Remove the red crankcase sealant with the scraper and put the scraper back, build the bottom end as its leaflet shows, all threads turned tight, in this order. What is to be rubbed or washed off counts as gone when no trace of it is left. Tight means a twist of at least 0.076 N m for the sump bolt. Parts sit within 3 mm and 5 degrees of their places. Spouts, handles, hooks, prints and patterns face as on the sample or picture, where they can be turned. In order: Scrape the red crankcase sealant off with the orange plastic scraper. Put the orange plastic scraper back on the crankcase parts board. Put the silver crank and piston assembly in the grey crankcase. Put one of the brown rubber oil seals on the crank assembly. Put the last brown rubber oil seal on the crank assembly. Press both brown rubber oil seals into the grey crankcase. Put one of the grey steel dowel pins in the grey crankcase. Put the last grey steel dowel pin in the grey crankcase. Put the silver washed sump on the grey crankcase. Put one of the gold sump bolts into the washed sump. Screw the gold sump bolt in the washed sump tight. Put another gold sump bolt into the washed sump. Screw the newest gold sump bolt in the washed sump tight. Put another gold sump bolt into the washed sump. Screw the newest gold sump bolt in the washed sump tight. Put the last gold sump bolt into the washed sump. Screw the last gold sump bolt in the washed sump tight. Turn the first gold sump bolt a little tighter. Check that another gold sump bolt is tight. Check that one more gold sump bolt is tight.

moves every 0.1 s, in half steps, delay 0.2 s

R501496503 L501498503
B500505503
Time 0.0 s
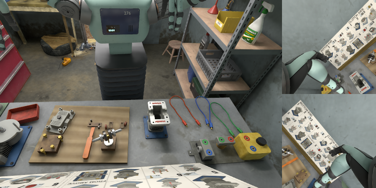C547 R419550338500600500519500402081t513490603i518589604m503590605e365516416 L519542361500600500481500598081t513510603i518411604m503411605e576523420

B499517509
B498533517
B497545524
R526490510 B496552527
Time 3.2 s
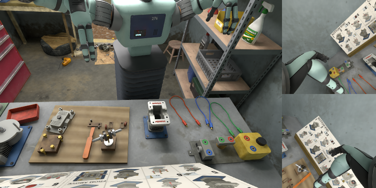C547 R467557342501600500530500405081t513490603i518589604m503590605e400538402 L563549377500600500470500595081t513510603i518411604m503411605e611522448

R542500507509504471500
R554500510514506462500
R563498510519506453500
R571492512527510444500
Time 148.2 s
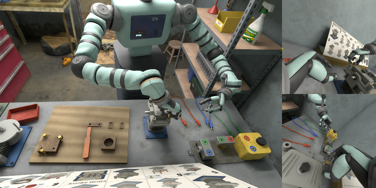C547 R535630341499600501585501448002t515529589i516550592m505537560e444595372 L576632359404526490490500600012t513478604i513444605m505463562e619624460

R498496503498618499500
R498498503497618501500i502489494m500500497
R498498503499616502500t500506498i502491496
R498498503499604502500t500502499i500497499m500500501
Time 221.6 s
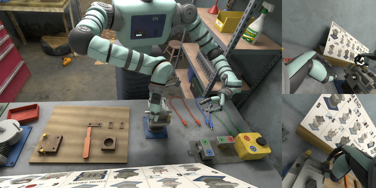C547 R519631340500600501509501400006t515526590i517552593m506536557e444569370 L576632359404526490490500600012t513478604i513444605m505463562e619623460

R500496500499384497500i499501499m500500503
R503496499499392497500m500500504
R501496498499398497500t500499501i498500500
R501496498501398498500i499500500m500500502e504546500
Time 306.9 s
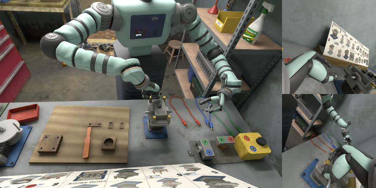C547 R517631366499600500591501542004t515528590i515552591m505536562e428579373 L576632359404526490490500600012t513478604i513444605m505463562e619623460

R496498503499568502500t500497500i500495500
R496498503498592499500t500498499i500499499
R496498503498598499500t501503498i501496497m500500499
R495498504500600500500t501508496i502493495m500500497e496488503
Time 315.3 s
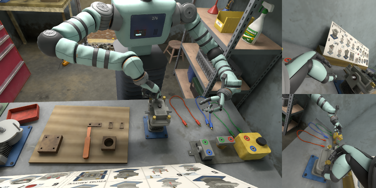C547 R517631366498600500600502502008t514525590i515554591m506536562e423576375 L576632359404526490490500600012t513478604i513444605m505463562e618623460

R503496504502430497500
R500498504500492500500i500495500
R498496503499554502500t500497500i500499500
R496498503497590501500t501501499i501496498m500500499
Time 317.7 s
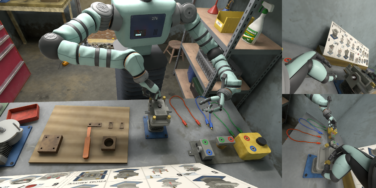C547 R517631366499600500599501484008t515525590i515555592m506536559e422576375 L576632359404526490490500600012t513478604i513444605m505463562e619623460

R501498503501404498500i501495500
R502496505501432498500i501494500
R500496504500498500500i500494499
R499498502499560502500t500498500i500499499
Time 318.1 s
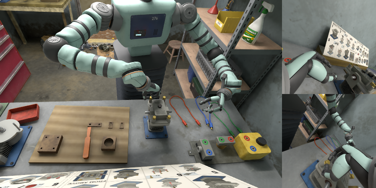C547 R517631366500600500588500548003t515528590i516551592m506536562e429580373 L576632359404526490490500600012t513478604i513444605m505463562e618623460

R496498503497590501500t500502498i500496497m500500499
R495498502498598499500t500507496i501493496m500500497
R496498503500600500500t501509495i502491495
R496498503500600500500t501509496i502490495m500500497
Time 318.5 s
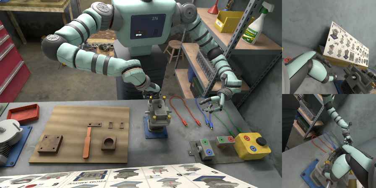C547 R517631366499600500600501492002t515529590i515550592m506536561e423574375 L576632359404526490490500600012t513478604i513444605m505463562e619623460

R498496503498606499500i502489495m500500497
R497496505498614499500
R498498503498618499500m500500497
R498498503497616501500t501508496i502490494
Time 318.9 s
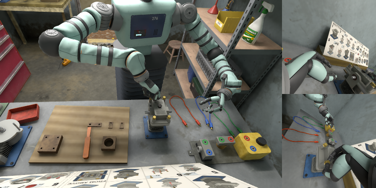C547 R517631366500600501563501422001t515529590i515550592m506536557e429573373 L576632359404526490490500600012t513478604i513444605m505463562e618623460

R498496503498608503500t501504498i501495497m500500499
R500496504498594503500t500501500i500501500m500500502
R501496503497564501500t500499500m500500502
R499496502499528502500t500498500i499502500
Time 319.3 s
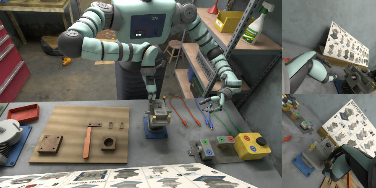C547 R516631367501600501495501400001t515529590i516549592m506536556e450566369 L576632359404526490490500600012t513478604i513444605m505463562e618623460

Rt500497500i499503500
Rt500497500i499503500
Ri500503500
Rm500500502
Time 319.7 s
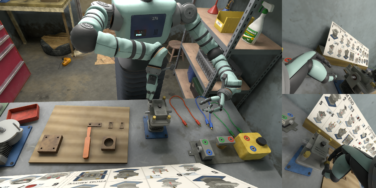C547 R517631367500600500475500403006t515526590i515553592m506536558e455564370 L576632359404526490490500600012t513478604i513444605m505463562e618623460

R498498503500492500500i500501499m500500503
R499498502500460500500m500500504
R497498501500428500500
R496498500501404498500
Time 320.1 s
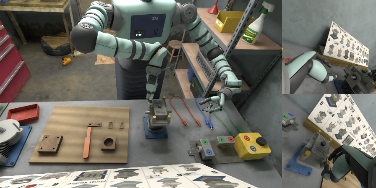C547 R517631367500600500482500402008t515525590i515554592m506536560e451566369 L576632359404526490490500600012t513478604i513444605m505463562e618623460

R496498500501390498500
R498498499499384497500
R500496500499382497500
R500498500501388498500
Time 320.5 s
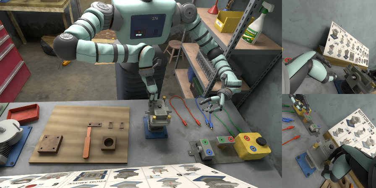C547 R517631366499600501562501422008t515525590i515554591m506536562e429576373 L576632359404526490490500600012t513478604i513444605m505463562e618623460

R502498501501394498500
R503496499501398498500
R503494499501398498500
R503494502502402497500t500504500i500495500
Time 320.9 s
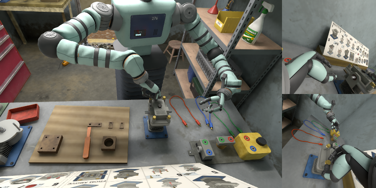C547 R517631366498600500598502482008t515525590i515554591m506536562e423575375 L576632359404526490490500600012t513478604i513444605m505463562e618623460

R503496504502410497500
hold
R499496502500522500500i501495500
R496496503499572502500t500497500i500499500
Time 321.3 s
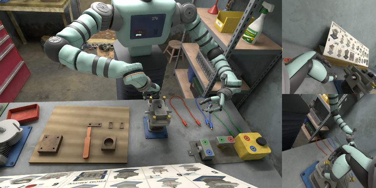C547 R517631366500600500588500548003t515528590i515551592m506536562e429580373 L576632359404526490490500600012t513478604i513444605m505463562e618623460

R496496503498594499500t500501499i501497498
R496498503498600499500t501506497i501493496m500500497
R496498503500600500500t501509496i502491494
R496498503500602500500t501507497
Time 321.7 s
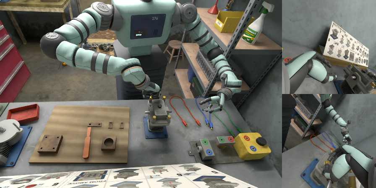C547 R517631366499600500599501487003t515528589i515550592m506536561e423572375 L576632359404526490490500600012t513478604i513444605m505463562e619623460

R496498503498608499500t501508497i502489494m500500497
R498498503498616499500
R498496503498618499500m500500497
R498498503497616501500t500506498i502491496
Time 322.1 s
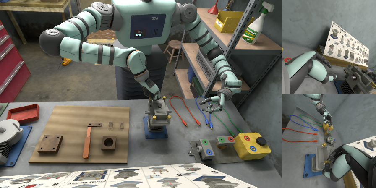C547 R517631366499600501567502426002t516529589i515550591m506536558e431572372 L576632359404526490490500600012t513478604i513444605m505463562e618623460

R500498504496604503500t500502499i501497498m500500501
R500496504496584503500t500500499i500501500
R499496502497522501500t500499500i499502500
R499498502500454500500t500498500i499502500
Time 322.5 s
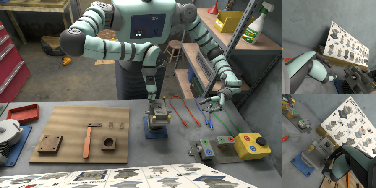C547 R517631367500600501485501401002t515529589i515550592m506536557e452565370 L576632359404526491490500600012t513478604i513444605m505463562e618623460

R496500500500412500500t500497501i499503500
R494498499500392500500t500498500e393544516
R497498501501384498500t500499500i500502499m500500501
R502498501501382498500
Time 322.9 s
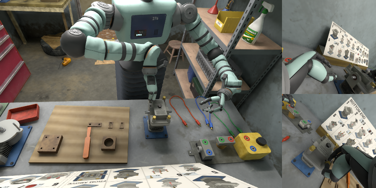C547 R516631366499600501539501408006t515526589i515553592m506536558e436572371 L576632359404526490490500600012t513478604i513444605m505463562e618623460

R502498501499386497500
R502496501499392497500m500500501
R503496499501398498500t500499501i500501501m500500502
R504496497501400498500m500500502e509530496
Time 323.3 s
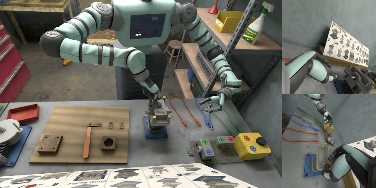C547 R517631367498600500592502460006t515526589i515554591m506536558e423573375 L576632359404526490490500600012t513478604i513444605m505463562e618623460

R502494501502402497500t499503501i500496500m499500503
R501496503502408497500t499504501i500495500
R503496504501440498500i500495500
R500496504500506500500t500503500i501495500
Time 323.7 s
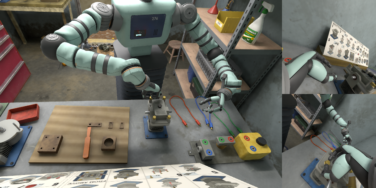C547 R517631366500600500591500541004t515528590i515552592m505536562e427579373 L576632359404526490490500600012t513478604i513444605m505463562e619623460

R498496503499564502500t500498500i500497500
R496498503499590502500t500501498i500497498
R496498503498598499500t501505496i501494496m500500498
R495498504498602499500t502509495i502491494m500500497e491484504
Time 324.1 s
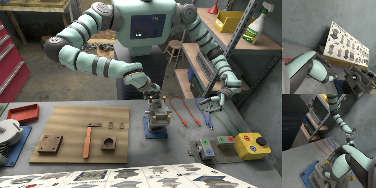C547 R517631366498600500600502509003t514527591i515549592m505536562e424575374 L576632359404526490490500600012t513478604i513444605m505463562e619623460

R496498503501602498500
R498498503498606499500t501508497i502489495m500500497
R497498505498614499500
R498498503498618499500m500500497
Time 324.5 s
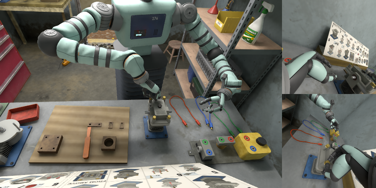C547 R517631366499600501584502445001t515529589i515550592m505536559e426574374 L576632359404526491490500600012t513478604i513444605m505463562e618623460

R500498504497618501500i502490495
R500498504497606501500t500503499i501496498m500500499
R500498504497590501500t500500499i500501500m500500502
R499496502497560501500t501499500m500500502
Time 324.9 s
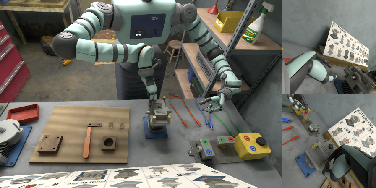C547 R516631366500600501511501401001t515529590i515549592m505536556e446569370 L576632359404526490490500600012t513478604i513444605m505463562e618623460

R499496502499526502500t500498500i499502500
Rt500497500i499503499
Rt500496501
Rt500498500i500503499m500500501
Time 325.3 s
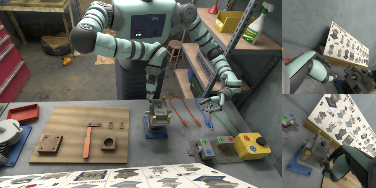C547 R517631367500600500475500403004t515528589i515551592m505536558e454564370 L576632359404526490490500600012t513478604i513444605m505463562e618623460

R499498502500476500500t500499501i500502500m500500503
R499498502500444500500m500500503
R496498500500418500500m500500503
R496498500501402498500e399546512
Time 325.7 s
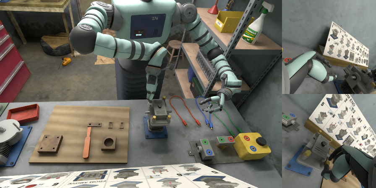C547 R517631367500600501489500401008t515525590i515554592m505536560e449568369 L576632359404526490490500600012t513478604i513444605m505463562e618623460

R496498500501392498500
R499498502499390497500
R500498500499390497500
R500498500500392500500
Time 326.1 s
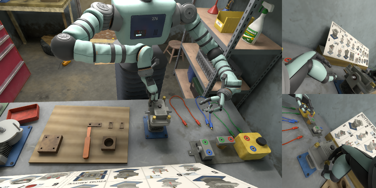C547 R517631367499600501567501426008t515525590i515554591m505536562e428575373 L576632359404526490490500600012t513478604i513444605m505463562e619623460

R502498501501396498500
R503496499501398498500
R503494499502404497500
R503496502502412497500
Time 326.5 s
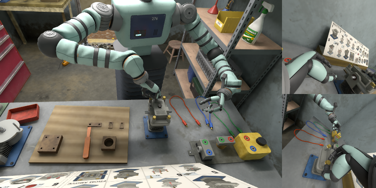C547 R517631366498600499600502497008t515525591i515555592m505536562e423575375 L576632359404526490490500600012t513478604i513444605m505463562e619623460

R503498504501436498500t500505500i501495500
R500498504501470498500
R498496503500492500500i501495500
Rt500497500i500495500
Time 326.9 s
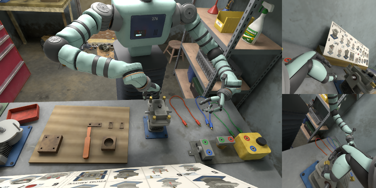C547 R517631366500600500591500541005t515527591i515553592m505536562e427579373 L576632359404526490490500600012t513478604i513444605m505463562e619623460

Ri500499499
Rt501506496i501492495m500500499
Rt502516491i503485489m500500498
Rt502521487i504481486m500500497
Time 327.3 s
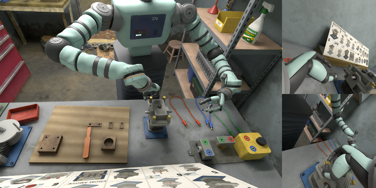C547 R517631367500600500591500542003t515526590i516549591m505536562e428579373 L576632359404526490490500600012t513478604i513444605m505463562e619623460

Rt502519488
Rt502520488i504480486m500500497
hold
Ri504480485m500500497
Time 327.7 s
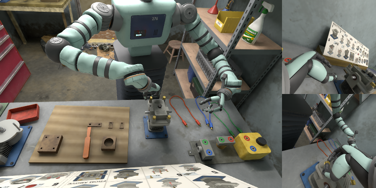C547 R517631366500600500591500542001t515528590i516549591m505536559e428579373 L576632359404526490490500600012t513478604i513444605m505463562e619623460

Rt502520486
hold
R499498502500504500500m500500498
R499498502500512500500
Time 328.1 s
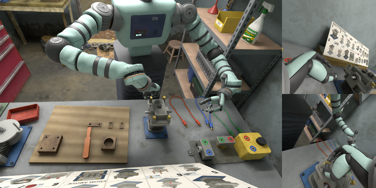C547 R517631366500600500591500542001t515529590i516549592m505536556e428579373 L576632359404526490490500600012t513478604i513444605m505463562e619623460

R497500501500530500500
R497500501500554500500t502520487m500501499
R497500501500570500500
R497500501500574500500
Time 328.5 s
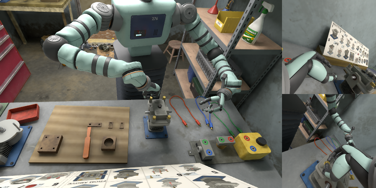C547 R517631366500600500598500520001t515529590i516549592m505536554e425576374 L576632359404526490490500600012t513478604i513444605m505463562e619623460

R497500501500574500500
R496500503500576500500
R496500503500576500500
R496500503498574499500
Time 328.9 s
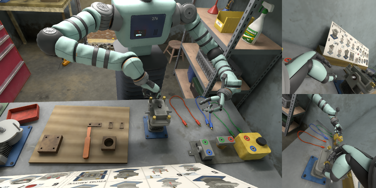C547 R517631366499600500590501457002t515529590i516549592m505537554e423572375 L576632359404526490490500600012t513478604i513444605m505463562e619623460

R496500503498576499500
R496500503500576500500
R496500503500570500500
R496500503499560502500
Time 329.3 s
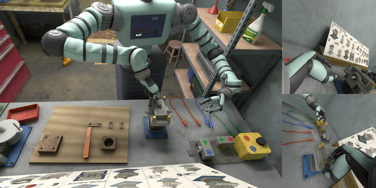C547 R517631366500600500559500419002t514529590i516549592m505537554e430572372 L576632359404526490490500600012t513478604i513444605m505463562e619623460

R496500503499552502500
R495500502500546500500
R494500503500540500500
R494500503500532500500t506520486i504479483m500501499
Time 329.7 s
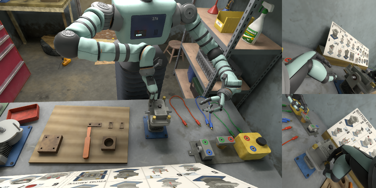C547 R517631366500600500522500402002t512529590i516549592m505537554e441570370 L577632359404526490490500600012t513478604i513444605m505463562e619623460

R492500502500522500500
R492500502500512500500
hold
hold
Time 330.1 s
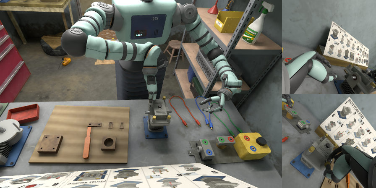C547 R517631366500600499506499400002t511528590i516549592m505538553e446568369 L577632359404526490490500600012t513478604i513444605m505463562e619623460

R495498502500500500500
hold
hold
Rt508521486i504480484
R497498501500500500500
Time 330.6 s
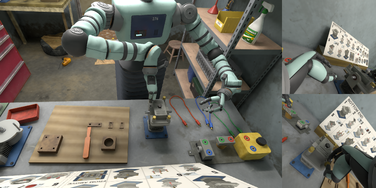C547 R517631366500600499505499400002t511528590i516548592m505538553e446568369 L576632359404526490490500600012t513478604i513444605m505463562e619623460

hold
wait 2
R497498501500500500500
Rt510521486
hold
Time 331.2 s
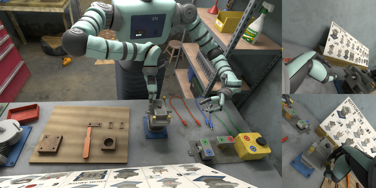C547 R517631366501600499506499400003t510528590i516548592m505538553e446568369 L576632359404526490490500600012t513478604i513444605m505463562e619623460

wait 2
Rt506513493i502488492
Rt500501499i500499499
Rt500499500i500501500
Rt500498500i500502500
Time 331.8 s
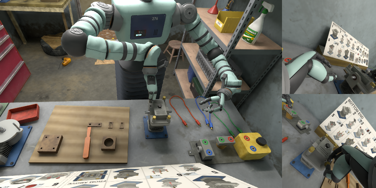C547 R517631366501600499506499400003t511528590i516548592m505538553e446568369 L576632359404526490490500600012t513478604i513444605m505463562e619623460

Rt501497500i500503500
Ri500503500
Rt501495500i499505500m500499503
Rt502498501m500500505
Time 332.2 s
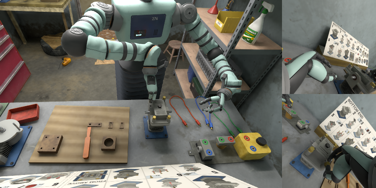C547 R517631366501600499506499400006t511526590i516551592m505538553e446568369 L576632359404526490490500600012t513478604i513444605m505463562e619623460

Rt503499501m500500505
Rm500500505
Rt502501500m500499504
Rm500499504
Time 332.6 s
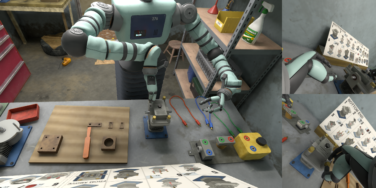C547 R517631366500600499506499400011t513523591i515555592m505538557e446568369 L576632359404526490490500600012t513478604i513444605m505463562e619623460

hold
hold
R496496503502478501500t500501500i500499500m500500501
R494498503502454501500
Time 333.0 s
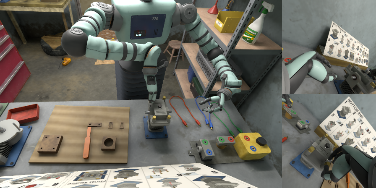C547 R517631366500600499506499400009t514524591i515555592m505537562e446568369 L576632359404526490490500600012t513478604i513444605m505463562e619623460

R492498502500446500500
R495498502500448500500t500502500i500497500
R497498501500468500500t500504500i500494500
hold
